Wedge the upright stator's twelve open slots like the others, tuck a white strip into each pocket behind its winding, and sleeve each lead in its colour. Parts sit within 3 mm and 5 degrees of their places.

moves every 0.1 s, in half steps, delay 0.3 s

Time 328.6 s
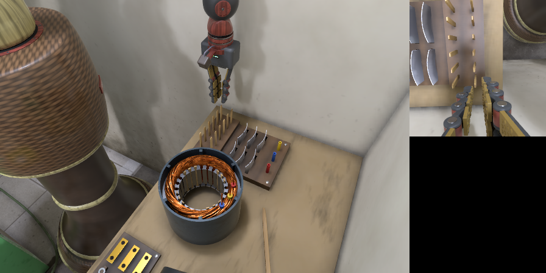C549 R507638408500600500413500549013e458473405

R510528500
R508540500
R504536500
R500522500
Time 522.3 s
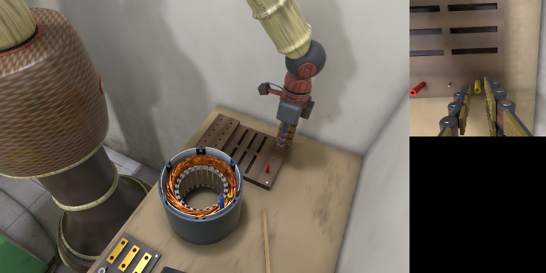C549 R551656376501600500550500587020e476509386

hold
R498496502
hold
hold
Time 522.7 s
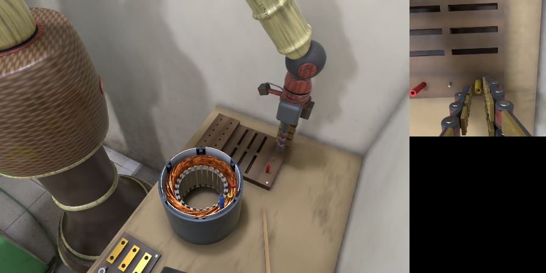C549 R551656376501600500550500587009e476509385

hold
hold
hold
R496478500
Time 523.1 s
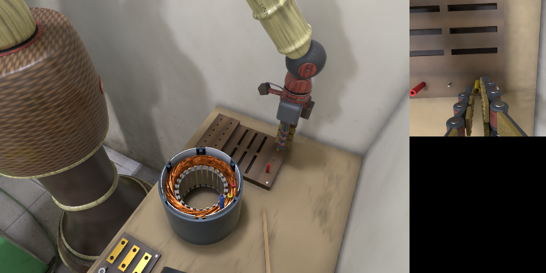C549 R551656376501600500550500587008e476509386

R496456500
R492432494
R481424481
R462424456
R444432434
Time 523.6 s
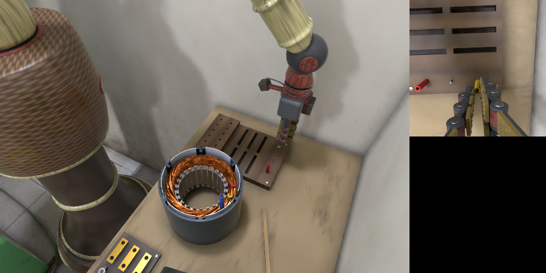C549 R550649376501600500550500587008e474503385

R433438421500500502500
R433440417
R431442417
R431442417498500502500
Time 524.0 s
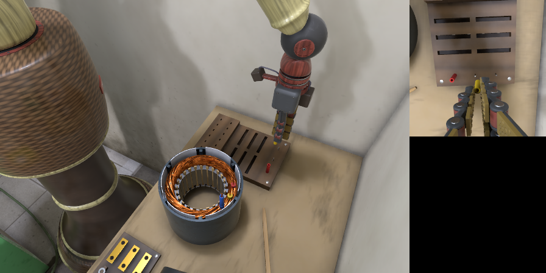C549 R541636364501600500550499587008e467489379

R431442415
R431442415
R431442415
R433442417
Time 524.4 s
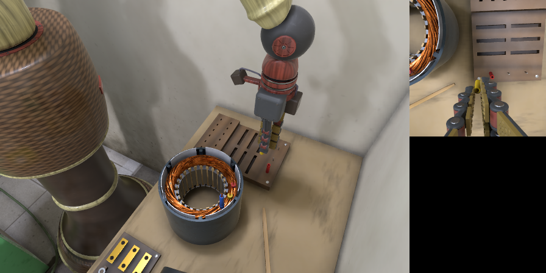C549 R528624347501600499550500587008e457477371

R435446419
R441456426
R458484448
R477512475
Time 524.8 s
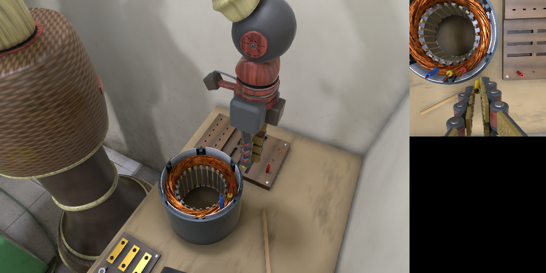C549 R513612329501600499550500587008e446467363

R492520494
hold
hold
hold
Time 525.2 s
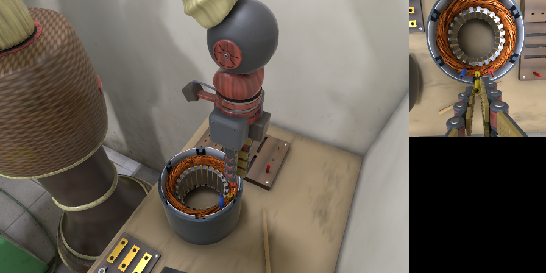C549 R510614323500600499550501587008e444467359

hold
R498500502
R498504500
R498514500
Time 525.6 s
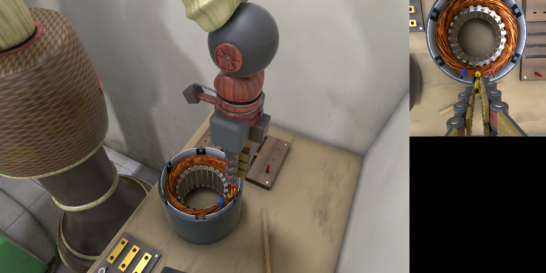C549 R510613323500600499550501587008e444467359

R498524500
R498540502500500498500
R498550502
R496548502
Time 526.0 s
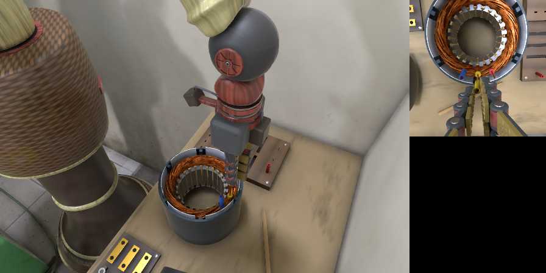C549 R510617323500600499550501587008e445469359

R496536502
R496516502
Re514528501
hold
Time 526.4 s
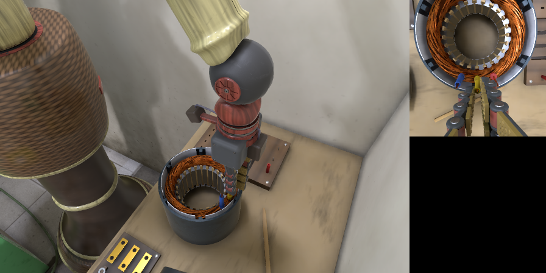C549 R510626323501600499550500587008e448475357

hold
hold
R498498500500500500510
R498498500500500500507
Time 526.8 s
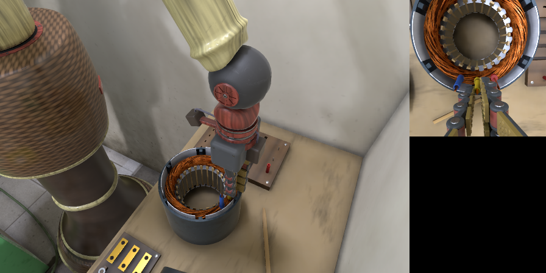C549 R510627323501600499550500587008e448475357

hold
hold
R496496502
hold
hold
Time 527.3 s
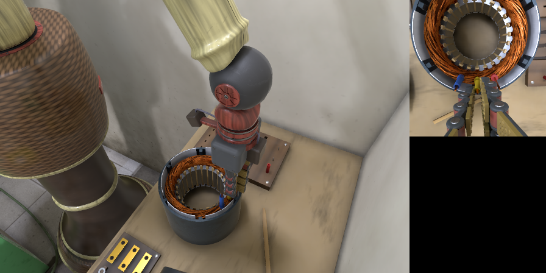C549 R510627323501600499550500587010e448476357

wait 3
R498490502
R496482502
R496468502
R496456502
